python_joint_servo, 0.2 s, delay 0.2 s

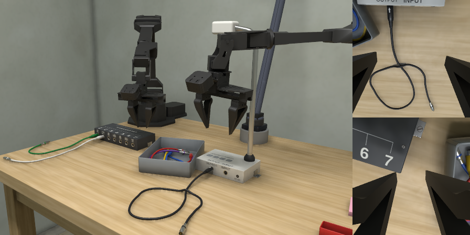R joints 42 9 104 -1 66 17, 346 -215 90, 1 -1 -100, -43 90 -1, 28. L joints 45 25 68 2 85 46, 400 120 156, 0 -5 -100, -2 100 -5, 66. Camera 1057 577 378, -72 -65 -24, -67 74 0
right.servo_j([0.735, 0.165, 1.820, -0.014, 1.153, 0.291])
right.gripper.move(0.028)
left.servo_j([0.783, 0.435, 1.186, 0.039, 1.484, 0.804])
left.gripper.move(0.066)

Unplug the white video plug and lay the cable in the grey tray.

right.servo_j([0.442, 0.054, 2.011, -0.014, 1.058, 0.263])
